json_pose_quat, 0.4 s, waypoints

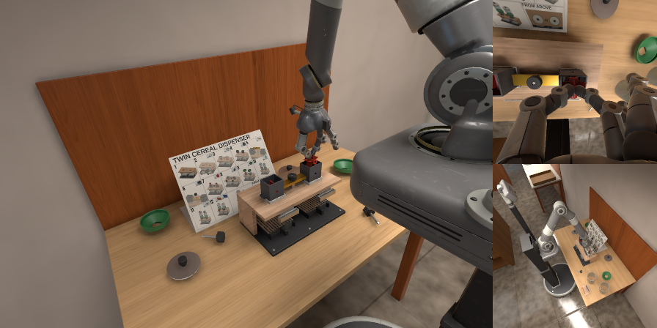R 493 -91 255, 11 -10 -99, 0 -100 10, 0, tips 0 -13 175, 30 99 175, 0 8 178, -30 98 175. Base. Camera -93 524 678, 76 -44 -48, -54 -84 -8
{"arm": {"position": [0.493, -0.091, 0.255], "rotation": [0.050, 0.997, 0.001, 0.056], "gripper": 0.000, "thumb": [0.000, -0.013, 0.175], "index": [0.030, 0.099, 0.175], "middle": [0.000, 0.008, 0.178], "ring": [-0.030, 0.098, 0.175]}, "base": [0.000, 0.000, 0.000]}

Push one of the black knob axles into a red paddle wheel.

{"arm": {"position": [0.494, -0.092, 0.249], "thumb": [0.000, -0.005, 0.172], "middle": [0.000, -0.005, 0.171]}}
